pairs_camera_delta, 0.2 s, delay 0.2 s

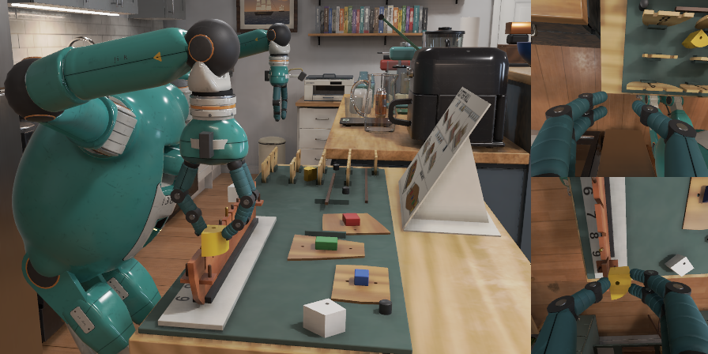R -68 65 788, 0 97 23, 99 4 -16, 24, tips 0 -21 145, 12 22 146, -12 19 146. L 40 -189 1767, 0 98 22, -16 22 -96, 34, tips 0 26 145, 12 -25 147, -12 -25 147. Base. Camera 384, 0 -97 -23

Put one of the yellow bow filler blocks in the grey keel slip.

R: position x=-2 y=+6 z=+1 rotation rx=+0.4 ry=+1.6 rz=+0.0 grip=-14 thumb thumb_x=+0 thumb_y=+7 thumb_z=-2 index index_x=+0 index_y=-6 index_z=-1 middle middle_x=+0 middle_y=-6 middle_z=-2 | L: position x=+0 y=+0 z=+0 grip=+1 thumb thumb_x=+0 thumb_y=+0 thumb_z=+1 index index_x=+0 index_y=+0 index_z=+0 middle middle_x=+0 middle_y=+0 middle_z=+0 | base forward=+0 left=+0 turn_left=+0.0
